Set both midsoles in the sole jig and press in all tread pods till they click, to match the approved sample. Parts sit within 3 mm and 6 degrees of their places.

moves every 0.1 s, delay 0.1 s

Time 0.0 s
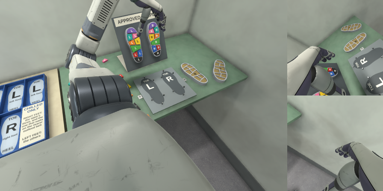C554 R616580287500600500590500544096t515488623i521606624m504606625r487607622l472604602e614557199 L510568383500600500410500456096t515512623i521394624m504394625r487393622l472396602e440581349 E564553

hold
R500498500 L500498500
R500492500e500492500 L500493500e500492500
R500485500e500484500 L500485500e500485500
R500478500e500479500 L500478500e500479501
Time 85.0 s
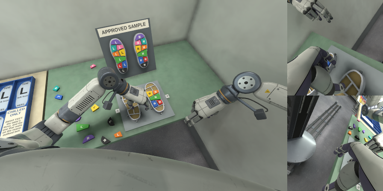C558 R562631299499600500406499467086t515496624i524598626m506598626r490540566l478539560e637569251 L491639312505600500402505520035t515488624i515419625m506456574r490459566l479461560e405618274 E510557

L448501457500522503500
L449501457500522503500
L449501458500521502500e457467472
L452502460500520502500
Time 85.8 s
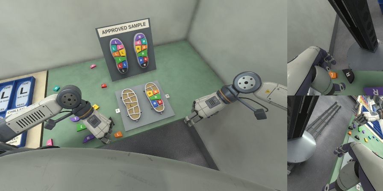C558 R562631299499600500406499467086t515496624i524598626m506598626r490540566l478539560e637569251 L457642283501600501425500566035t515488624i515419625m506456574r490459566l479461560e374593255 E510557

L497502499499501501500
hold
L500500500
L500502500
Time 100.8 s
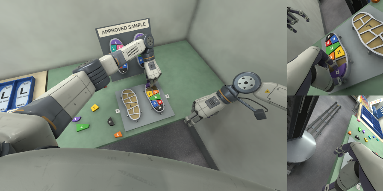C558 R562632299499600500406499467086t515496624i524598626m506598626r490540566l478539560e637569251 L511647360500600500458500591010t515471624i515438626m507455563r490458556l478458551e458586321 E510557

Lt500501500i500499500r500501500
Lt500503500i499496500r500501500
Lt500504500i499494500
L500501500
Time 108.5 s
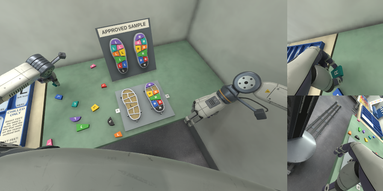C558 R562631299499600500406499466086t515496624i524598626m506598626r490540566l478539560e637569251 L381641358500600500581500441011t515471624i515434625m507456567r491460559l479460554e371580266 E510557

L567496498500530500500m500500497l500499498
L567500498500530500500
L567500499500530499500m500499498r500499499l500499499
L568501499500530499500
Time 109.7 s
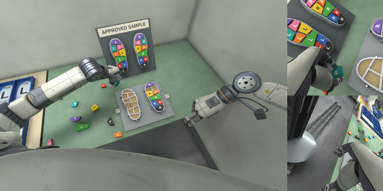C558 R562631299499600500406499466086t515496624i524598626m506598626r490540566l478539560e637569251 L467639355499600500462500407012t515471624i515434625m507455562r490457556l478459551e389598283 E510557

L567500498500530499500
L567500498500530499500
L567500498500529500500
L562502499500527500500
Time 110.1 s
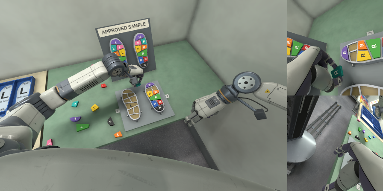C558 R562631299499600500406499466086t515496624i524598626m506598626r490540566l478539560e637569251 L500639354499600500423499436012t515471624i515434625m507455562r490457556l478459551e410603299 E510557

L555505498500525499500
L538508499500518499500
L521509499500511500500
L508507500500505500500
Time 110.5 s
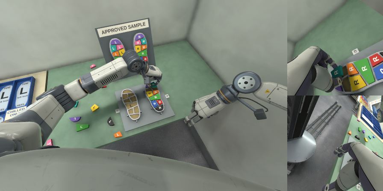C558 R562631299499600500406499466086t515496624i524598626m506598626r490540566l478539560e637569251 L517642354499600500408499460012t515471624i515434625m507455562r490457556l478459551e424604306 E510557

hold
L499500500501500499500
hold
hold
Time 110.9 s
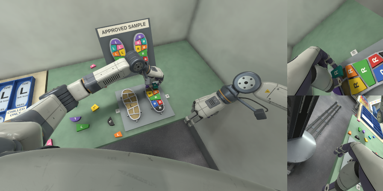C558 R562631299499600500406499466086t515496624i524598626m506598626r490540566l478539560e637569251 L518643354500600501408500461012t515471624i515434625m507455562r490457556l478459551e424604306 E510557

L500505499498501503500
L500508499497501505500
L500508500498501503500
L500507500
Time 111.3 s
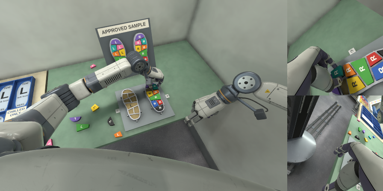C558 R562631299499600500406499467086t515496624i524598626m506598626r490540566l478539560e637569251 L517645354496600498407495463012t515471624i515434625m507455562r490457556l478459551e426604307 E510557

L500506499
L500503500t500492498i501508498
Lt500497500i500503500
Lt500501500i500499500
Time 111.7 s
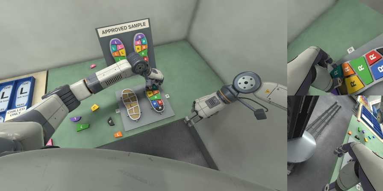C558 R562631299499600500406499466086t515496624i524598626m506598626r490540566l478539560e637569251 L517647354496600498407495463013t515472624i515434625m507455562r490457556l478459551e426604307 E510557

L500501500t500503500i500497500
Lt500503500i500497500
hold
hold
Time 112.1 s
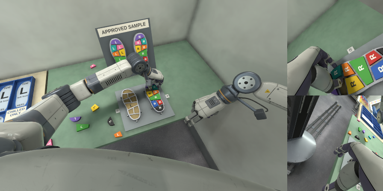C558 R562631299499600500406499466086t515496624i524598626m506598626r490540566l478539560e637569251 L517647353496600498407495463017t515475624i515431625m507455562r490457556l478459551e426604306 E510557

Lt500502500m500501503r500501502l500501501
L500499500m500501506r500501504l500501503
L500493500i500499500r500503505l501503504
L501488501m500500506r500501506l501501505
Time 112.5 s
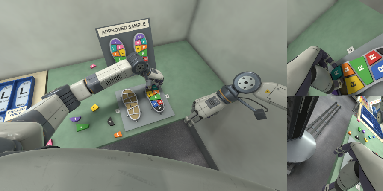C558 R562631299499600500406499466086t515496624i524598626m506598626r490540566l478539560e637569251 L517646353496600498407495463018t514476624i515430625m507456567r490459560l478460554e426604307 E510557

L504488504502500495500m500500502
L507492506504500489500m500500502r500499503l500500503
L508498507505500487500m500500502r500500502
L508502507505500488500r500500502l500500502
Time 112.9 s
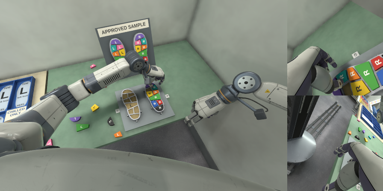C558 R562631299499600500406499466086t515496624i524598626m506598626r490540566l478539560e637569251 L520643356508600503408508463019t514477624i515429625m507456570r490459564l479461558e424605305 E510557

L506509505503500493500m500500502
L502513502m499500502r500500501
L501515500m499500502
L500520500m500500502
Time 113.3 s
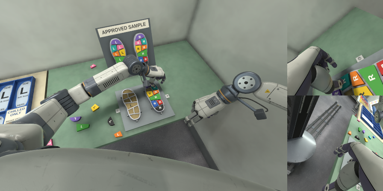C558 R562631299499600500406499467086t515496624i524598626m506598626r490540566l478539560e637569252 L522644358514599506408516463019t515477624i515429625m506457573r490460566l478461559e424607304 E510557

L500521500
Lt501501501
hold
Lt501504502
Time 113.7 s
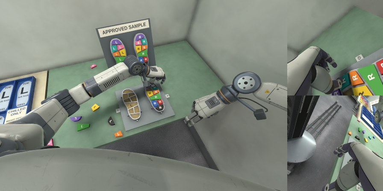C558 R562631299499600500406499466086t515496624i524598626m506598626r490540566l478539560e637569253 L522645359514599506408515463016t515474623i515429625m507457574r490460566l478461559e425608304 E510557

L500516499t500506502
L500504499t500508503e496499499
L498492499t500517503i500494500
L487486500500498499500t501519502
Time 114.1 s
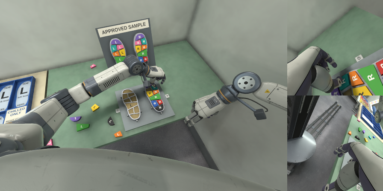C558 R562631299499600500406499466086t515496624i524598626m506598626r490540566l478539560e637569252 L522644358513599505408514463016t515474624i515429625m507457574r490460566l478461559e424607304 E510557

L473486498500496500500t500510500
L455492496500495501500t500500499
L442496496499493501500t499496499
L436499496498492502500
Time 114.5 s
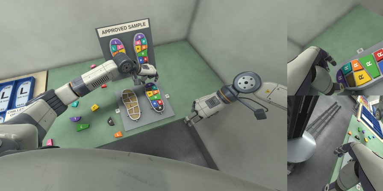C558 R562631299499600500406499467086t515496624i524598626m506598626r490540566l478539560e637569252 L505640356512599506411514456031t515486625i515423625m507457574r490460566l478461559e409604299 E510557

L436500496499493502500t500498500
L436500496499493502500
L436500497498492502500
L436500501498492502500
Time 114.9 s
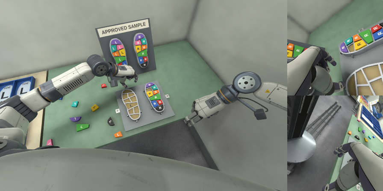C558 R562631299499600500406499467086t515496624i524598626m506598626r490540566l478539560e637569251 L477640355509599505417510446029t515484625i515423625m507457574r490460566l478461559e390596287 E510557

L437501505499493502500
L438501512499493502500
L440500519498492502500
L443500528498492502500
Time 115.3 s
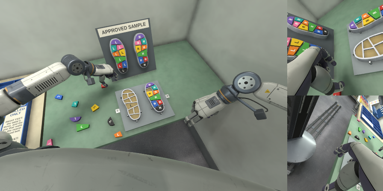C558 R562631299499600500406499467086t515496624i524598626m506598626r490540566l478539560e637569251 L453640358506600505422508438029t515484625i515423625m507457574r490460566l478461559e380588280 E510557

L447501536498492502500
L454501544499492502500
L461500550499493502500
L467500554498493502500
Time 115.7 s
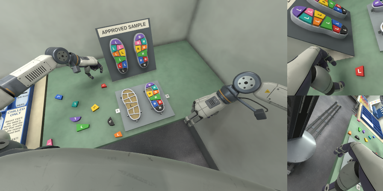C558 R562631299499600500406499467086t515496624i524598626m506598626r490540566l478539560e637569251 L430640377503600502430504428029t515484625i515423625m507457574r490460566l478461559e381586284 E510557

L470500556498492502500
L473502553499493502500
L476505548500494502500
L484508533500495502500
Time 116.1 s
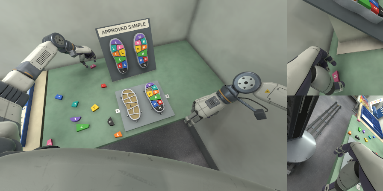C558 R562631299499600500406499466086t515496624i524598626m506598626r490540566l478539560e637569251 L417641399502600500438501422029t515484625i515423625m507457574r490460566l478461559e396587301 E510557

L492509519500497502500
L497506508
hold
hold
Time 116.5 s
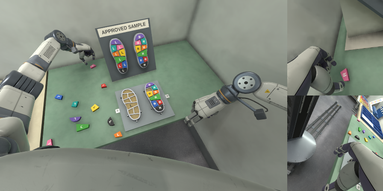C558 R562632299499600500406499466086t515496624i524598626m506598626r490540566l478539560e637569251 L415643404501600500440500420029t515484625i515423625m507457574r490460566l478461559e401586306 E510557

L500500500
L500502500500499500500
L500510500500497500500
L500519500500496501500
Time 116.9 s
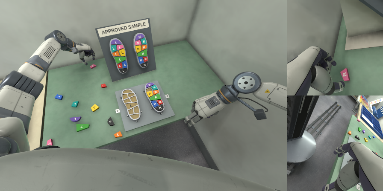C558 R562632299499600500406499466086t515496624i524598626m506598626r490540566l478539560e637569251 L415645404500600500442500419029t515484625i515423625m507457574r490460566l478461559e401587306 E510557

L500522500500497501500
L500520500
L500514500
L500510500t500494500i500506500
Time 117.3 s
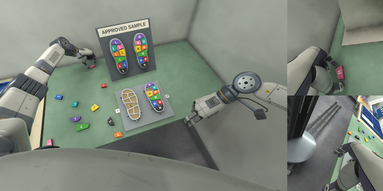C558 R562632299499600500406499466086t515496624i524598626m506598626r490540566l478539560e637569251 L415653404500600500444500417029t515484625i515423625m507457574r490460566l478461559e404590306 E510557

Lt500488500i500512500
Lt500488500i500512500
Lt500496499i501504499
Lt500493498i501506498m500500498r500500498l500500499
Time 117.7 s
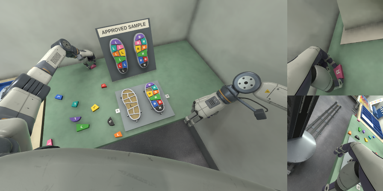C558 R562632299499600500406499466086t515496624i524598626m506598626r490540566l478539560e637569251 L415654404499600500444500417017t515476625i515431626m507457574r490460566l478461559e405590306 E510557

Lt501489497i502510497m500500497r500500497l501500497
L500499500m500500497
L500492500t501489498i501511498m500500497r500500497
L501484500m500500497r500500497l501499498e490492498
